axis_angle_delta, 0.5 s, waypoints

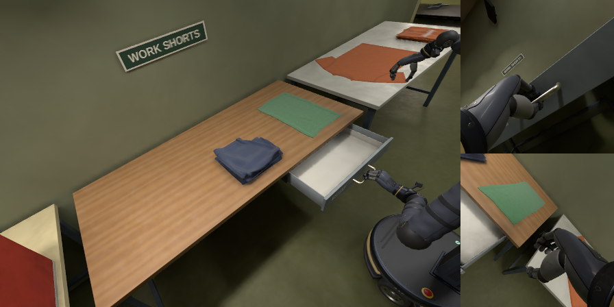R 547 -313 370, 0 0 -100, 97 25 0, 45, tips 15 17 124, 21 77 125, 4 77 125, -13 78 122, -27 80 109. L 401 98 39, 81 0 -58, -58 3 -81, 0, tips 16 -44 123, 22 -54 126, 4 -50 124, -12 -56 121, -27 -59 110. Base. Camera 189 998 1013, 63 -35 -69, -61 -78 -16

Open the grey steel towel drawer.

right position: -0.2 0.0 0.1; rotation: -0.16 -0.99 0.01 0.1; thumb: 0.0 -0.1 0.1; middle: 0.1 0.0 -0.1; little: 0.0 0.0 0.0
left position: -2.0 0.0 0.3; rotation: -0.48 -0.88 -0.01 0.5; gripper: 0.0; thumb: 0.6 -3.7 -2.4; index: -0.3 2.5 -1.3; middle: 0.1 0.7 -0.4; ring: 0.0 0.3 -0.1; little: 0.1 0.4 -0.1
base: 0.0 0.0 0.0
